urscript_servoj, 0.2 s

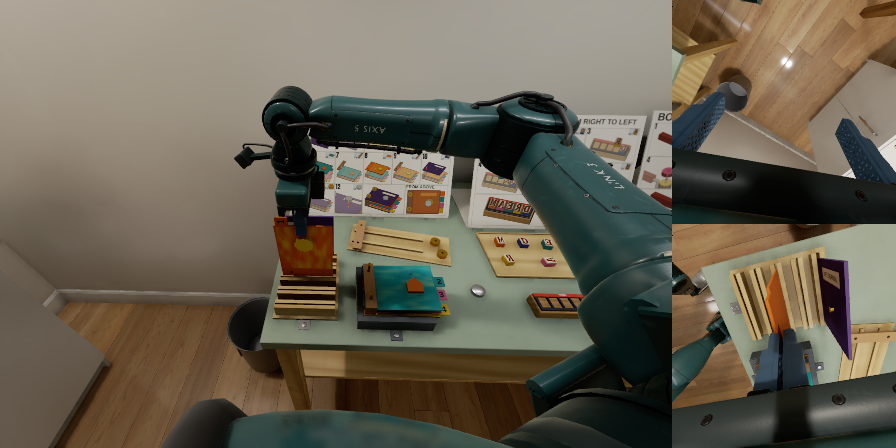R joints 91 31 -88 93 -90 91 -5, 489 -116 187, 2 0 -100, 92 -40 1, 2. L joints 0 125 27 112 -48 98 -147, 321 329 415, 0 0 -100, 0 100 0, 110. Torso joints 407. Base. Head -22 42. Camera 107 -31 542, 69 -28 -67, -37 -93 0
servoj([1.5802, 0.5387, -1.5435, 1.6170, -1.5746, 1.5944, -0.0827]) # right
rq_move(252) # right
servoj([0.0062, 2.1731, 0.4745, 1.9494, -0.8303, 1.7163, -2.5572]) # left
rq_move(0) # left
set_torso([0.407])
set_base([0.000, 0.000, 0.0000])
set_head([-0.3829, 0.7321])

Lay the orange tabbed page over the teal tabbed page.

servoj([1.6593, 0.5516, -1.4923, 1.6186, -1.5014, 1.6847, -0.0872]) # right
rq_move(255) # right
servoj([0.0070, 2.1730, 0.4746, 1.9499, -0.8300, 1.7166, -2.5568]) # left
set_base([0.000, 0.000, -0.0002])
